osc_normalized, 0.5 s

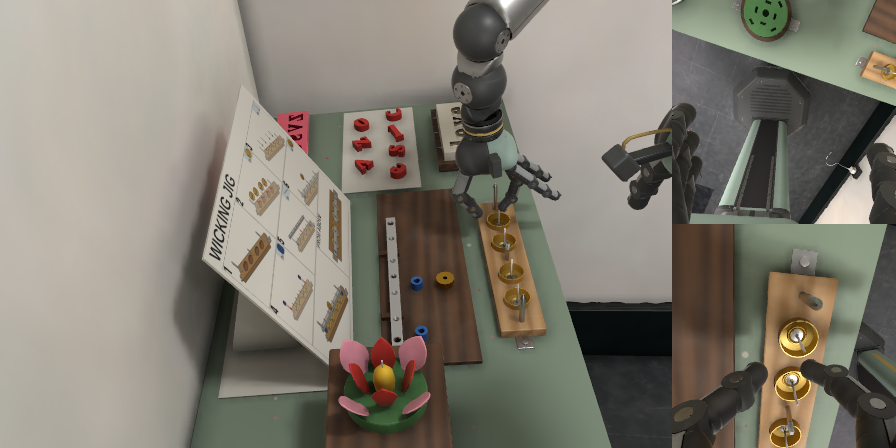R 342 -489 67, -9 0 -100, -99 7 9, 25, tips 0 -22 145, 23 102 130, 0 21 147, -23 99 132. L 329 -67 335, 0 0 -100, 0 -100 0, 126, tips 0 76 145, 23 -74 147, 0 -74 147, -23 -74 147. Base. Camera 698 357 800, -9 -77 -63, -97 22 -12

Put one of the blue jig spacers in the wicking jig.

[0.352, 0.188, -0.021, 0.018, -0.038, 0.575, 0.58, 0.000, 0.000, 0.000, 0.000, 0.000, 0.000, 0.000, 0.000, 0.000, 0.000, 0.000, 0.000, 0.002, -0.001, -0.001, 0.000, 0.000, 0.000, -1.00, 0.000, 0.000, 0.000, 0.000, 0.000, 0.000, 0.000, 0.000, 0.000, 0.000, 0.000, 0.000, 0.000, 0.000, 0.000]
